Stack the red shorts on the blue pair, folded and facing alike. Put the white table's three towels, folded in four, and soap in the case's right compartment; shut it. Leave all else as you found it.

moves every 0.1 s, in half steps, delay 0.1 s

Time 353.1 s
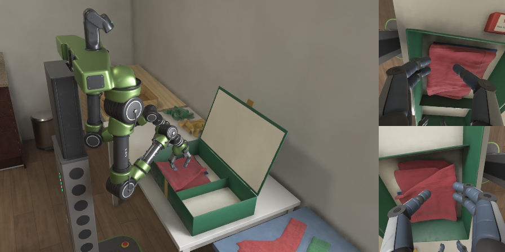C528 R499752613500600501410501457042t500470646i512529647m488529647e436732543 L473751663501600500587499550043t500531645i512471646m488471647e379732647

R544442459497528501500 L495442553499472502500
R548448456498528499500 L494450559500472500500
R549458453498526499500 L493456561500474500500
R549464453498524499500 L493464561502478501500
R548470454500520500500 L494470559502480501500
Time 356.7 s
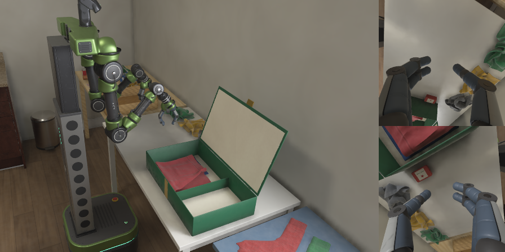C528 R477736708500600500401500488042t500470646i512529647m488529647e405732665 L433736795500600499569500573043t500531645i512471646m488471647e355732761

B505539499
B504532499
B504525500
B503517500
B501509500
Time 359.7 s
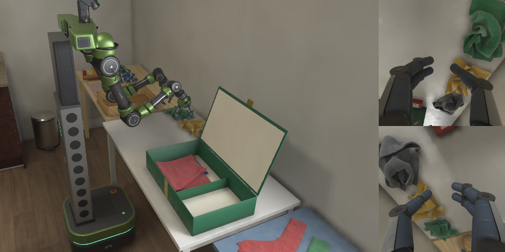C528 R503749752500600500402500479038t500472645i512527647m488527646e421726702 L470749812499600500579500562032t500525645i512476646m488476647e378726786

R560546541501494498500 L572546500499510497500
R557546539501494498500 L565548501501510498500
R552548535501492498500 L558552503501510498500
R547548532501492498500 L552554502501510498500
R542550528 L547554504499510497500
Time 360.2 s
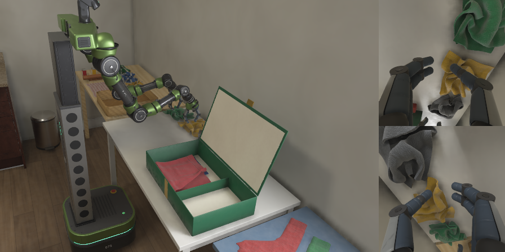C528 R516759761500600500403500475038t500472645i512527647m488527646e430721708 L486759812499600500583500556032t500525645i512476646m488476647e387721788

R538548526501494498500 L540552503498508499500
R536546523 L538550504500508500500
R532542521500494500500 L531546503500508500500
R522528514 L521532503501506498500
L510516502
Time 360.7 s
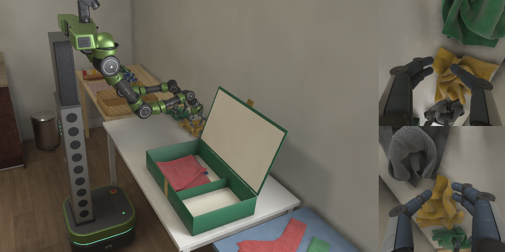C528 R524770767500600500404500471038t500472645i512527647m488527646e436717712 L495771813499600500586501550032t500525645i512476646m488476647e394716789

hold
R496498498501500498500
hold
hold
R495508502 L497508497500504500500
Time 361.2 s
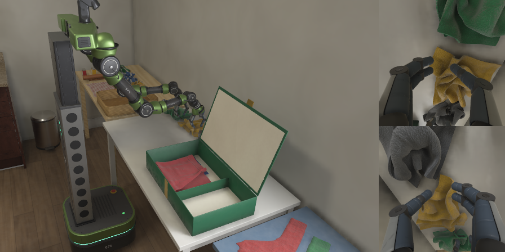C528 R526771768500600500405500470038t500472645i512527647m488527646e438716713 L496773813500600500587500549032t500525645i512476646m488476647e395716789

R491518505 L498518495500508500500
R487530505500498500500 L497530492500512500500
R485536504 L497534492500514500500
R488540503 L496538494500514500500
R490544502500498500500 L495540496500514500500
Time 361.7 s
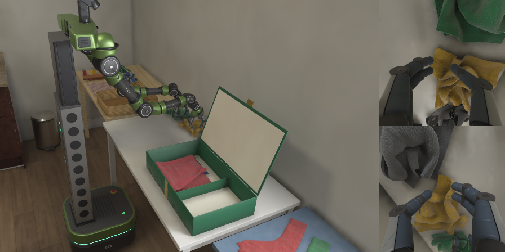C528 R524776769500600500405500469038t500472645i512527647m488527646e437716713 L496777812500600500590500544032t500525645i512476646m488476647e395716789

R495544502 L497540497
R496542500 L496536498
R498536499 L498530499
R496530498 L498524499
R498520499 L498516499
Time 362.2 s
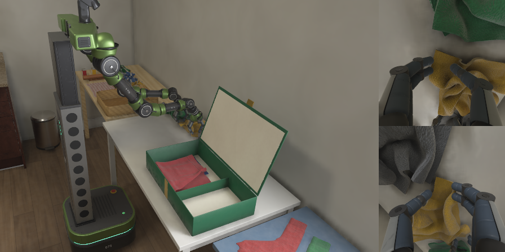C528 R523785769500600500405500468038t500472645i512527647m488527646e437716714 L496785812500600500592500539032t500525645i512476646m488476647e395716790

hold
hold
hold
hold
hold
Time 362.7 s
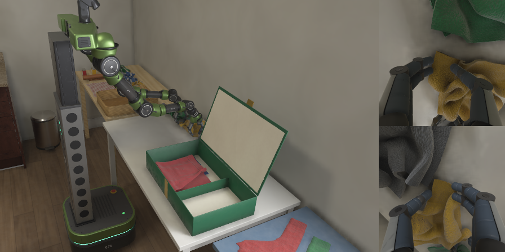C528 R523788769500600500405500468038t500472645i512527647m488527646e437716714 L496787812500600500592500539032t500525645i512476646m488476647e396715790

hold
hold
hold
hold
R498502499 L498500499
R498504499 L498504499
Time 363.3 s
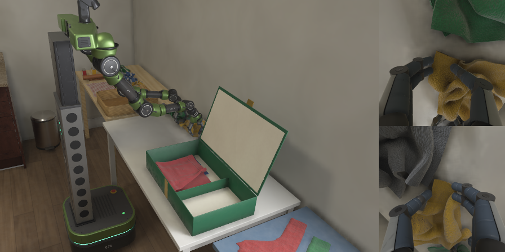C528 R523788769500600500405500468038t500472645i512527647m488527646e437716714 L496787812500600500592500539032t500525645i512476646m488476647e396715790

R498506499 L498506499
R498506499 L498506499
R498506499 L498504499
R498506499 L498504499
Rm500501501
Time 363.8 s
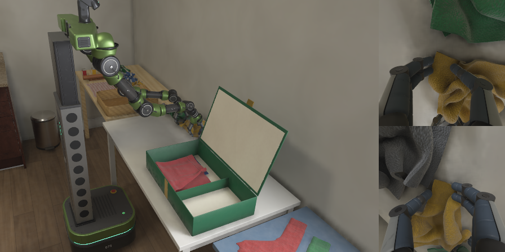C528 R523789769500600500405500468037t500472645i512527647m488526646e438715714 L496789811500600500592500539032t500525645i512476646m488476646e396715790

hold
Rm500502501
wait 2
Rt500505500i500495500m500497501 Lt500496500i500504500m500505500
L498502499
R496504498501500498500t500505500i500495500m500496501 L498504499t500495500
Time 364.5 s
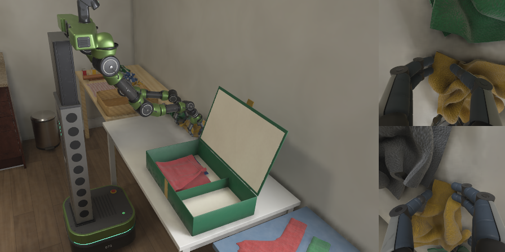C528 R523789769500600500405500468035t500474645i512525647m488526646e438715714 L496789811500600500592500539029t500523645i512477646m488478646e396715790

Rt500505500i500494500m500496500 Lt500495500i500504500m500505500
Rt500505500i500495500m500495500 Li500504500m500504500
Rt500505500i500494500 Lt500496500i500504500m500504500
Rt500505500i500494500m500496501 Lt500495500i500504500m500504500
Rt500505500i500494500m500496501 Li500504500m500504500
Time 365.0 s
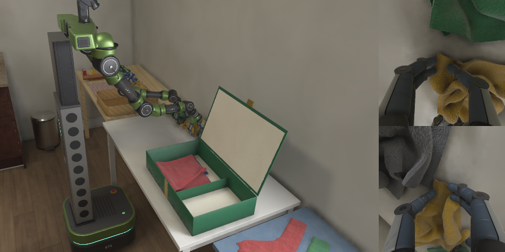C528 R523789769500600501405500468022t500481645i512518647m488522646e438715714 L496789811500600500592500539018t500518645i512483646m488484646e397715790

R499502497t500505500i500494500 Lt500495500i500504500m500504500
Rt500505500i500494499m500495500 Lt500495500i500504500m500504500
Rt500505500i500494500m500495500 Li500504500m500504500
R498504499t500505500i500494500m500495500 Lt500495500i500504500m500504500
R498504499t500505500i500495500m500495500 L496506500t500495500i500504500m500504500
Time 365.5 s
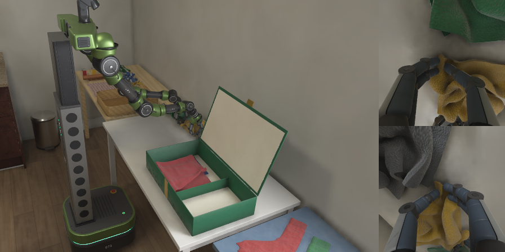C528 R523789769500600501405500468009t500488646i512510647m488518646e438715714 L496789811500600500592500539007t500512645i512488646m488489646e397715790

Rt500506500i500493499m500495500 Lt500495500i500504500m500504500
Rt500502499i500493499m500499500 L496504500t500497500i500505500m500504500
Ri500492499 Lt500500499i500505500m500505500
Rt500506498i500495498m500497499 Lt500500499i500506499m500505500
R498504499t500518492i500488494m500488496 Li500507499m500506500
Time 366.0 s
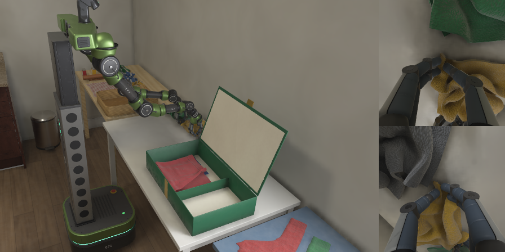C528 R523789769500600501405500468007t500488647i512506648m488517647e438715714 L496789811500600500592500539002t500511646i512492647m488492647e397715790

Rt500528484i500480488m500480492 Li500507499m500506500
Rt500532480i500475486m500476490 Lt500499500i500507499m500506499
Ri500475486m500480491 Lt500491496i500508496m500508496
Rm500486493 Lt500479490i500517491m500516491
R498504499 Lt500470482i500524486m500524486
L498502499t500470482i500525486m500524486
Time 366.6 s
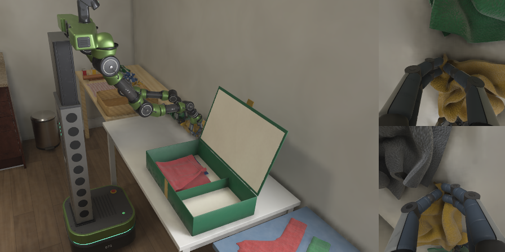C528 R523789769501600500405501468000t500491645i512507647m488507643e438715714 L496789812500600500592500539000t500511645i512495647m488496647e397715790

Li500524486
hold
R496504498 L498504499
hold
hold
hold
hold
hold
R498506499
hold
R496504498
R496504498 L497504501
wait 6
R496488498 L496488500500498500500
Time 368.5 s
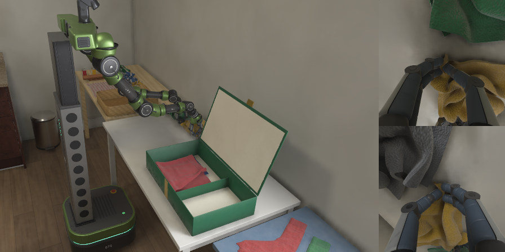C528 R523789769501600501405501468000t500491645i512507647m488507643e438715714 L496789811500600500592500539000t500510645i512495647m488496647e397715790

R495472497 L495470502500496500500
R495456497 L492454503500492500500
R492444498 L492444503500492500500
R490440498499500502500 L488442503500492500500
R488438497 L488440501500492500500
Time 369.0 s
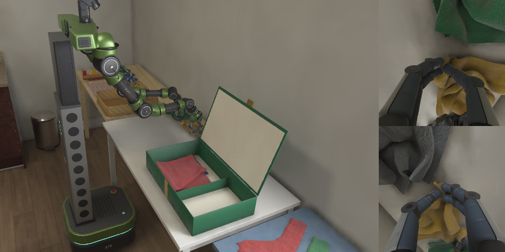C528 R523782769501600500405501468000t500491645i512507647m488507643e436717713 L496782812500600500591500542000t500510645i512495647m488496647e395716789

R488438497 L488438503500490500500
R488436497 L488436503500490500500
R485434495501500498500 L484434501501490498500
R483430494502500496500 L481432502502492496500
R477428492503500495500 L476428500503492495500
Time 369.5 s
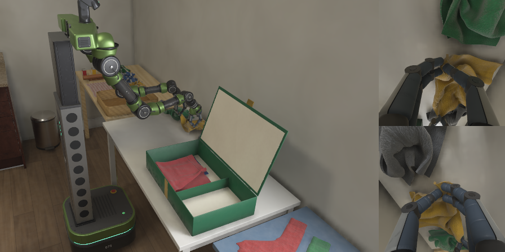C528 R521770768500600500405500469000t500491645i512507647m488507643e434718712 L493769813501600500588499548000t500510645i512495647m488496647e392718789

R474424490503500493500 L474424499503494493500
R466422487503500493500 L468422498504494491500
R463420485504502491500 L464422497504494491500
R459418483504502491500 L458420496504494491500
R455418484504502491500 L454418494504492491500
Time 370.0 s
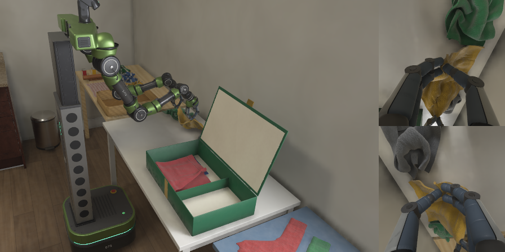C528 R515754766506600503405506469000t500491645i512507647m488507643e429721709 L488754813507600503585493552000t500510645i512495647m488496647e387721788

R453418483506500492500 L453416492504492491500
R451416482506500492500 L453416492504492491500
R452418480506500492500 L453418492506494492500
R454416481505502489500 L453418492507494490500
R456418482505504489500 L456418491505494489500
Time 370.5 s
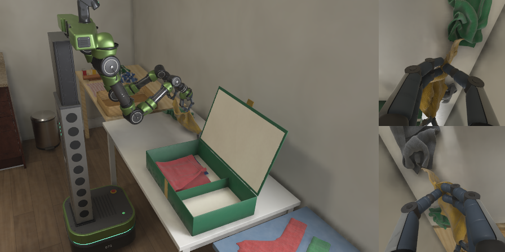C528 R507738763512599507406513470000t500491645i512507647m488507643e423725706 L479738811513599506582486556000t500510645i512495647m488496647e381724786

R458420481508504488500 L458420492506492487500
R460422482508504488500 L460422491504492486500
R460426482508504486500 L460424491505492485500
R461428484508506486500 L461428489505494485500
R463432485508506488500 L463432490506494487500
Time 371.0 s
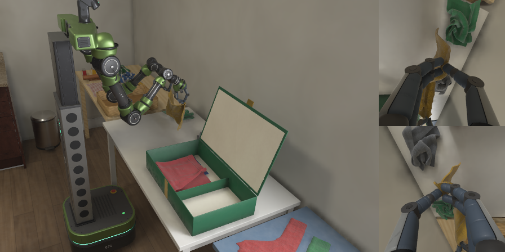C528 R498720759522597512407524474000t500491645i512507647m488507643e420726705 L470720810523597511576475559000t500510645i512496647m488496647e378725785

R466434487508504488500 L465436490506494487500
R467438485507504490500m500487494 L467438489505494489500
R469442486507504490500 L469442490503494488500
R471444487506504492500 L471444491503494488500
R473446487506504492500 L471448491503494488500
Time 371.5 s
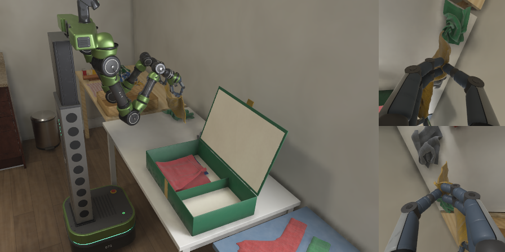C528 R491707756530594516408533479000t500491645i512506647m488507643e418726705 L464707808531594516571466562000t500510645i512496646m488496647e377726783

R473448487506504492500 L471450491504496491500
R473452487506504492500 L473452492504496491500
R475456488504502491500 L476456491504496491500
R482470492 L481468493
R488482497502500496500
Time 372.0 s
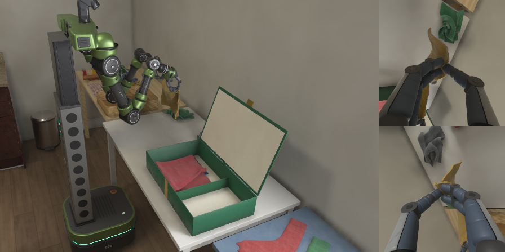C528 R487698754536592519410539482000t500492645i512506647m488505642e418726707 L459698806536591519567460563000t500510645i512496646m488496646e378725782

R495494497t500528482
Rm500495498
hold
hold
L498498499
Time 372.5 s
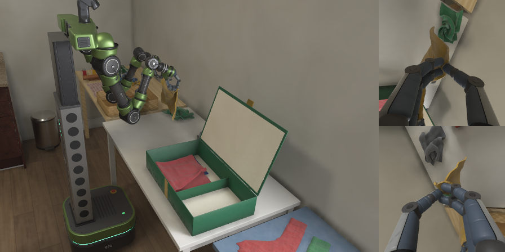C528 R486696754537591520410540482000t500493645i512507647m488500640e418726707 L458696806537591520566459563000t500510645i512496646m488496646e379725782

hold
hold
hold
hold
hold
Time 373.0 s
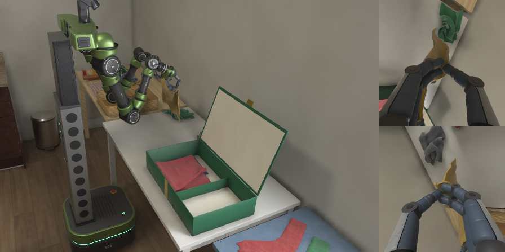C528 R486696754537591519410540482000t500493645i512507647m488500640e418726707 L458696806537591520566459563000t500510645i512496646m488496646e379725782

hold
hold
hold
hold
hold
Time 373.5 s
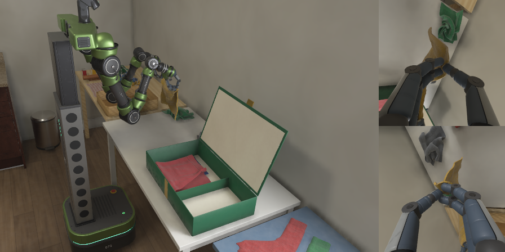C528 R486696754537591519410540482000t500493645i512507647m488500640e418726707 L458696806537591520566459563000t500510645i512496646m488496646e379725782

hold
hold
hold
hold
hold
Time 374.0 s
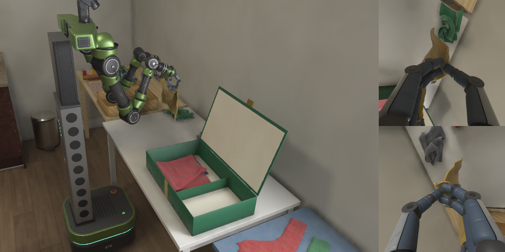C528 R486696754537591519410540482000t500493645i512507647m488500640e418726707 L458696806537591520566459563000t500510645i512496646m488496646e379725782

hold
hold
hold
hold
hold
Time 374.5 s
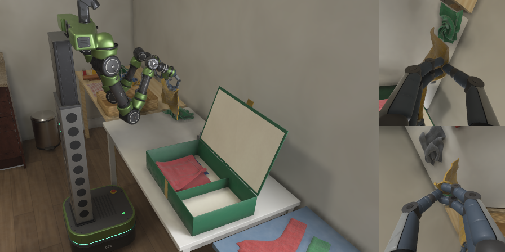C528 R486696754537591519410540482000t500493645i512507647m488500640e418726707 L458696806537591520566459563000t500510645i512496646m488496646e379725782

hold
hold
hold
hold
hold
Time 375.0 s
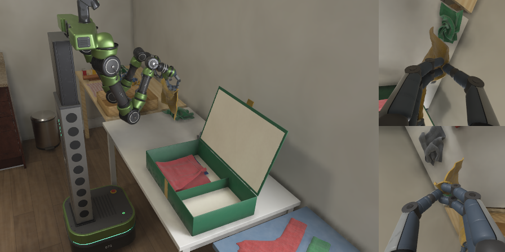C528 R486696754537591519410540482000t500493645i512507647m488500640e418726707 L458696806537591520566459563000t500510645i512496646m488496646e379725782

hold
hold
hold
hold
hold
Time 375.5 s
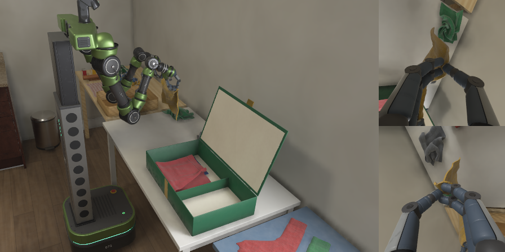C528 R486696754537591519410540482000t500493645i512507647m488500640e418726707 L458696806537591520566459563000t500510645i512496646m488496646e379725782

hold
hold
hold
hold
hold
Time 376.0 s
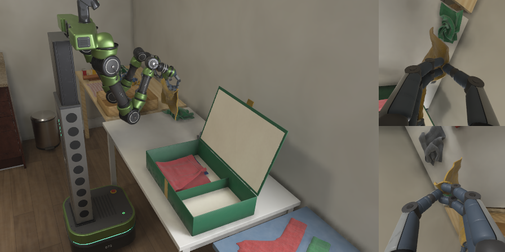C528 R486696754537591519410540482000t500493645i512507647m488500640e418726707 L458696806537591520566459563000t500510645i512496646m488496646e379725782

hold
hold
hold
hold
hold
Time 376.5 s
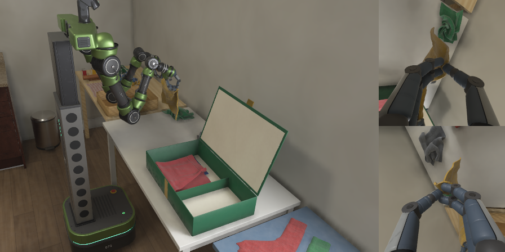C528 R486696754537591519410540482000t500493645i512507647m488500640e418726707 L458696806537591520566459563000t500510645i512496646m488496646e379725782

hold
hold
R487502494499500502500 L486502496499500502500
R479506488498500504500 L477506492497500503500
R471510482497500505500 L467510489495500506500
R469512481497500507500 L466514489495500506500
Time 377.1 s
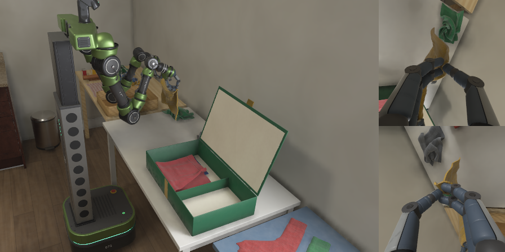C528 R485697753536591519410539482000t500493645i512507647m488500640e417726707 L457697806537591519566460563000t500510645i512496646m488496646e378726782

R467514481497500507500 L466516489496498509500
R469518481496500509500 L466516489497498507500
R470520480494500508500 L466518489496498509500
R471520482494500508500 L466520489496500509500
R469522481494500508500 L467522489496500509500
